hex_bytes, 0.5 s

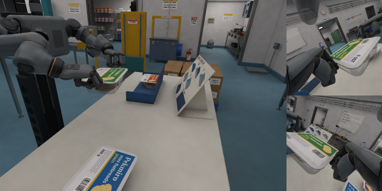R -172 237 576, 34 88 32, 91 -39 10, 0, tips 24 44 81, 24 48 124, 6 44 75, -13 41 67. L -128 234 796, 19 87 -46, -71 45 55, 0, tips 24 -43 81, 24 -47 124, 6 -44 75, -13 -40 67. Base. Camera 476, 1 42 91, 100 -3 0

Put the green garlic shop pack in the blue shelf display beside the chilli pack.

B3D853A4A7EA7E183CFFF8008008007F37F18008008008008008008004C3A2A7497FC81C828FFF800800800800800800800800800800800800800800800
